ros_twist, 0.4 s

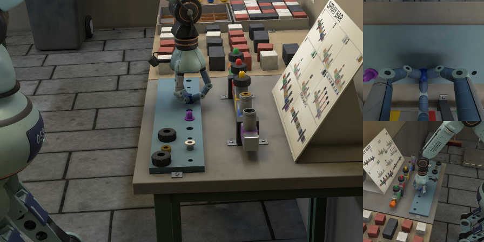R 459 98 22, 0 0 -100, 51 86 0, 12, tips 0 -14 133, 13 7 133, -12 7 134. Base. Camera 447 -1407 647, -1 91 -41, 100 -1 -4

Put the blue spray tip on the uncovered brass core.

twist: {linear: {x: 0.000, y: 0.000, z: 0.017}, angular: {x: 0.00, y: 0.00, z: 0.00}}
gripper: {position: 0.000}
thumb: {thumb_x: 0.000, thumb_y: 0.011, thumb_z: -0.008}
index: {index_x: -0.013, index_y: -0.005, index_z: -0.012}
middle: {middle_x: 0.014, middle_y: -0.009, middle_z: -0.015}
cmd_vel: {linear: {x: 0.000, y: 0.000}, angular: {z: 0.000}}
